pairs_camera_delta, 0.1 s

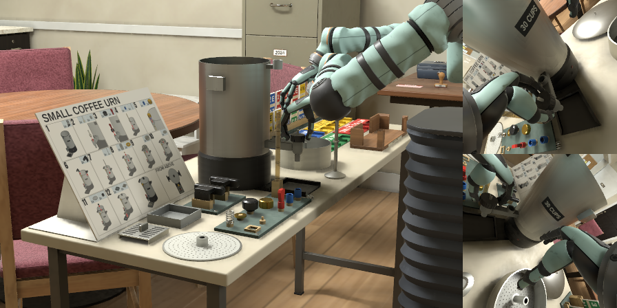R 197 -135 2023, 0 97 24, -98 5 -20, 81, tips 13 -10 103, 18 89 104, 3 90 105. L 171 -47 1871, 1 97 24, 98 3 -19, 40, tips 13 -13 104, 20 -66 105, 5 -66 105. Base. Camera 548, 0 -97 -24

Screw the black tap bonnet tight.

R: position x=+0 y=+0 z=+0 thumb thumb_x=+0 thumb_y=+0 thumb_z=+0 index index_x=+0 index_y=+0 index_z=+0 | L: position x=+0 y=-2 z=+2 rotation rx=-0.1 ry=-26.4 rz=-5.5 grip=-10 thumb thumb_x=+0 thumb_y=-5 thumb_z=+0 index index_x=+0 index_y=+5 index_z=+0 middle middle_x=+0 middle_y=+5 middle_z=+0 | base forward=+0 left=+0 turn_left=+0.0
